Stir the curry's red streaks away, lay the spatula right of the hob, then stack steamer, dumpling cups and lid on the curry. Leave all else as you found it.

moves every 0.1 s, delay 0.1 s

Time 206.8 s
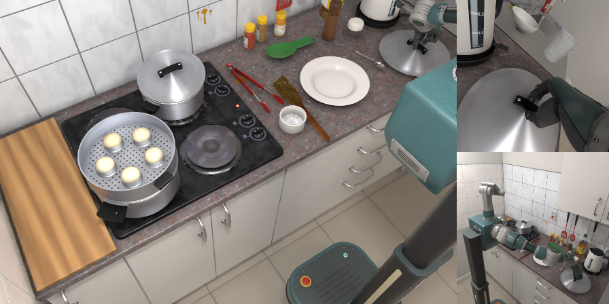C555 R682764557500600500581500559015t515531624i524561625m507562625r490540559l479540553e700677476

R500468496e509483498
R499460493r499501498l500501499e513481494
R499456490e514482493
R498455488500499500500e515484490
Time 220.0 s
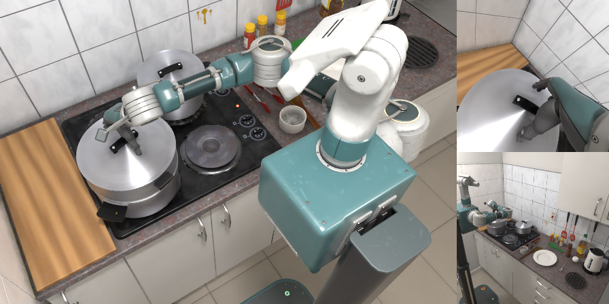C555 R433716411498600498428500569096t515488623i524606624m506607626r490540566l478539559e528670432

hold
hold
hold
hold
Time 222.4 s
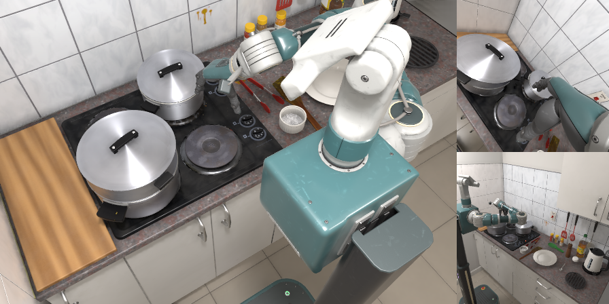C555 R495693424500600500420500560096t515488623i524606624m506607626r490540566l479539559e585658454

hold
hold
hold
hold
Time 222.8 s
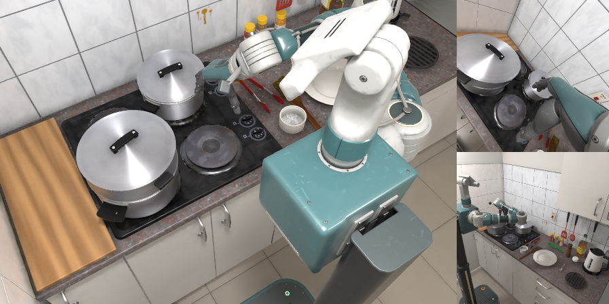C555 R495693424500600500420500560096t515488623i524606624m506607626r490540566l479539559e585658454

hold
hold
R499500498
hold
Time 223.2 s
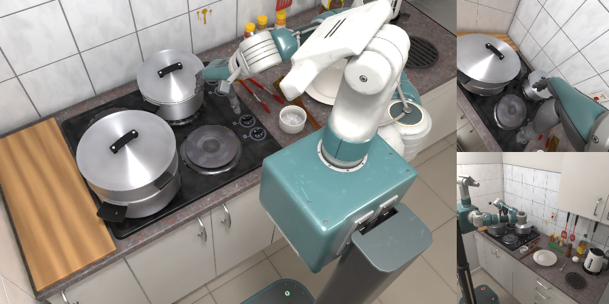C555 R495693424500600500420500560096t515488623i524606624m506607626r490540566l479539559e585658454

hold
hold
hold
hold
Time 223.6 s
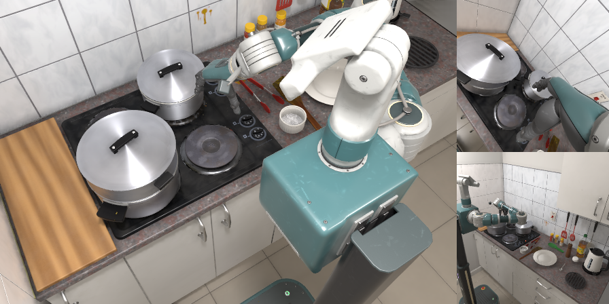C555 R495693424500600500420500560096t515488623i524606624m506607626r490540566l479539559e585658454

hold
hold
hold
hold
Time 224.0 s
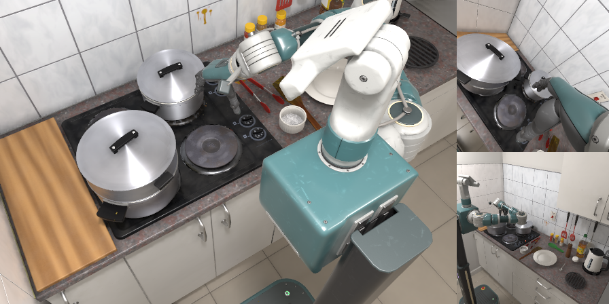C555 R495693424500600500420500560096t515488623i524606624m506607626r490540566l479539559e585658454

hold
hold
hold
hold
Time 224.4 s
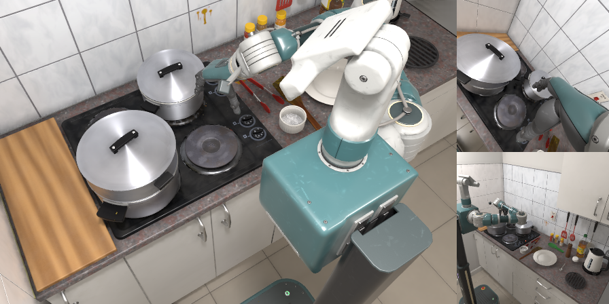C555 R495693424500600500420500560096t515488623i524606624m506607626r490540566l479539559e585658454

hold
hold
hold
hold
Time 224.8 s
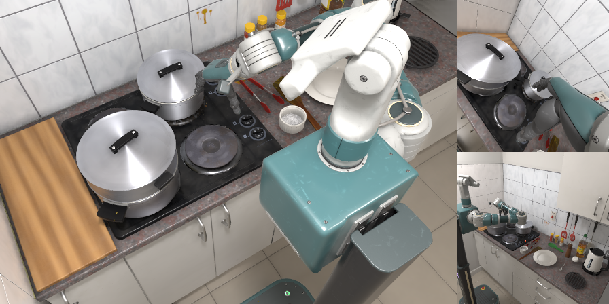C555 R495693424500600500420500560096t515488623i524606624m506607626r490540566l479539559e585658454

hold
hold
hold
hold
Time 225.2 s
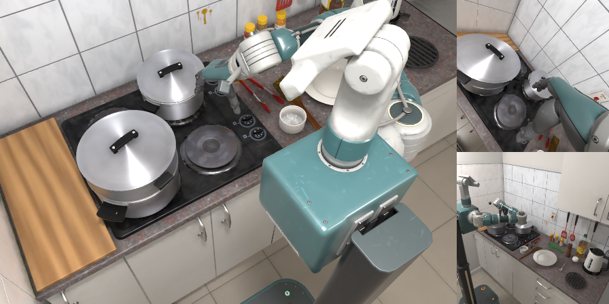C555 R495693424500600500420500560096t515488623i524606624m506607626r490540566l479539559e585658454

hold
hold
hold
hold
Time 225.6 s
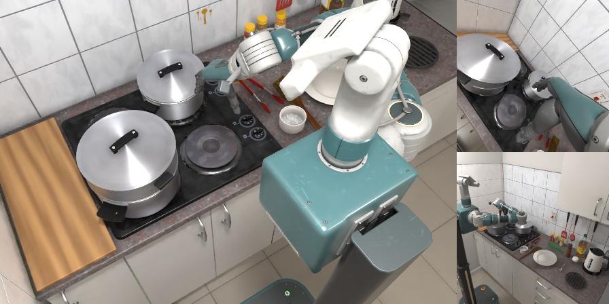C555 R495693424500600500420500560096t515488623i524606624m506607626r490540566l479539559e585658454

hold
hold
hold
hold
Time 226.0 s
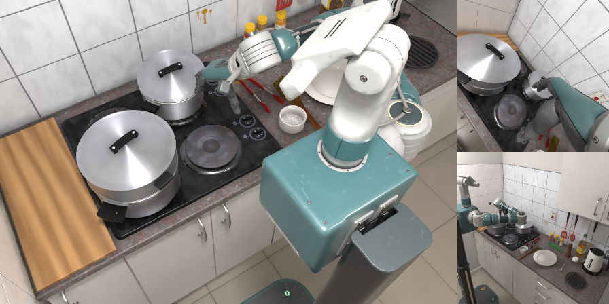C555 R495693424500600500420500560096t515488623i524606624m506607626r490540566l479539559e585658454

hold
hold
hold
hold
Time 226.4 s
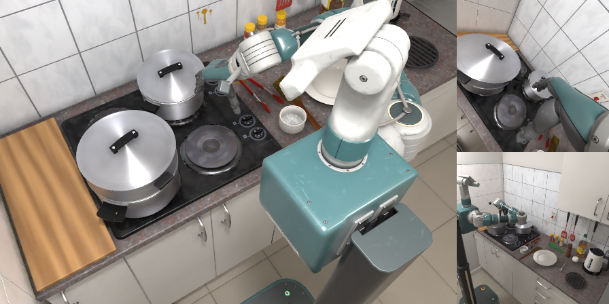C555 R495693424500600500420500560096t515488623i524606624m506607626r490540566l479539559e585658454

hold
hold
hold
hold
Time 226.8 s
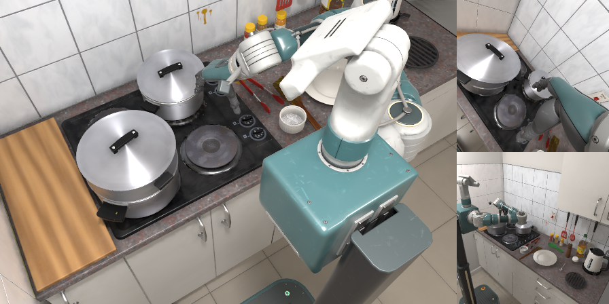C555 R495693424500600500420500560096t515488623i524606624m506607626r490540566l479539559e585658454

hold
hold
hold
hold
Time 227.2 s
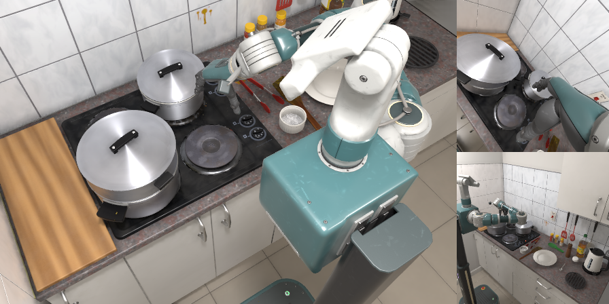C555 R495693424500600500420500560096t515488623i524606624m506607626r490540566l479539559e585658454

hold
hold
hold
hold
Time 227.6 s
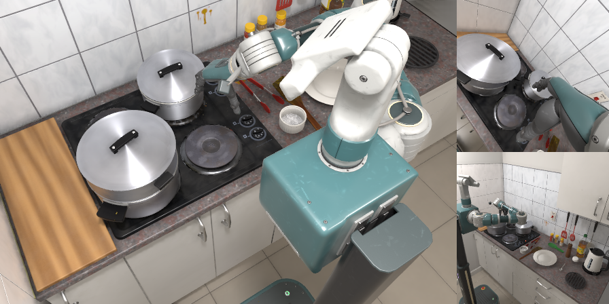C555 R495693424500600500420500560096t515488623i524606624m506607626r490540566l479539559e585658454

hold
hold
hold
hold
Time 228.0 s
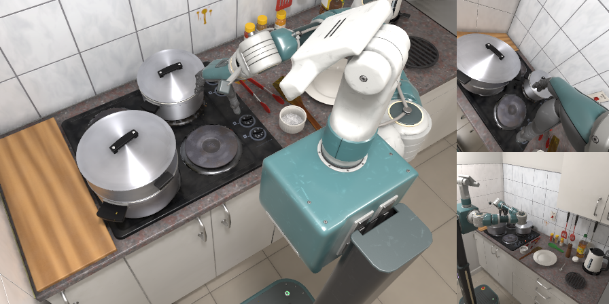C555 R495693424500600500420500560096t515488623i524606624m506607626r490540566l479539559e585658454

hold
hold
hold
hold
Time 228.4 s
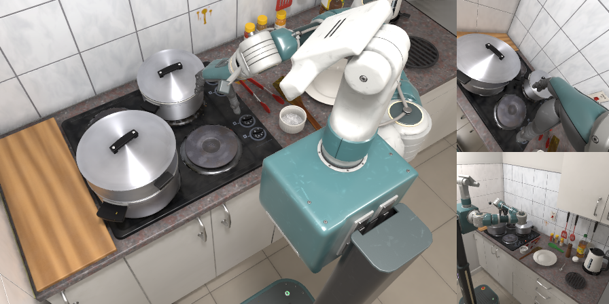C555 R495693424500600500420500560096t515488623i524606624m506607626r490540566l479539559e585658454

hold
hold
hold
hold
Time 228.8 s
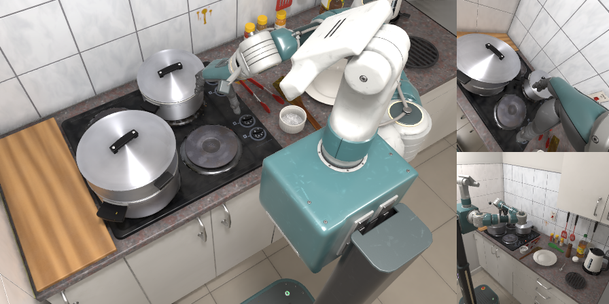C555 R495693424500600500420500560096t515488623i524606624m506607626r490540566l479539559e585658454

hold
hold
hold
hold
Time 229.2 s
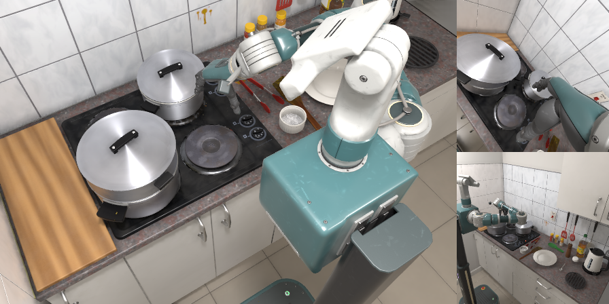C555 R495693424500600500420500560096t515488623i524606624m506607626r490540566l479539559e585658454

done
